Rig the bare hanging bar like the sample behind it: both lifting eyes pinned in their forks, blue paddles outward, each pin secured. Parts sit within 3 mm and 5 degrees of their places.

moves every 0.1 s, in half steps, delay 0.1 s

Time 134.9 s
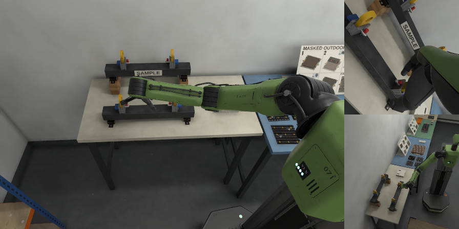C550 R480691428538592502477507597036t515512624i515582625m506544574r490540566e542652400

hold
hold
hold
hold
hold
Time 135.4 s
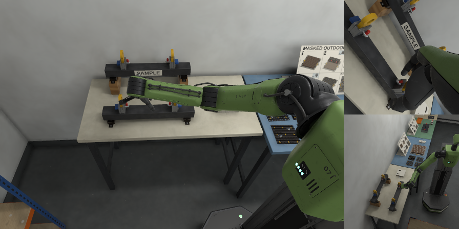C550 R480690427538593501477508597036t515512624i515582625m506544574r490540566e541652399

hold
hold
hold
hold
hold
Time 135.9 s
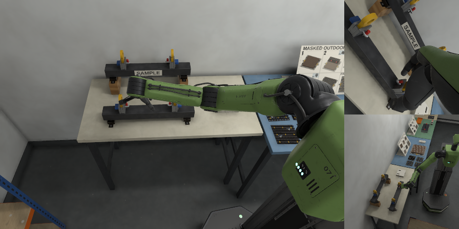C550 R480690427538593501477508597036t515512624i515582625m506544574r490540566e541652399

done
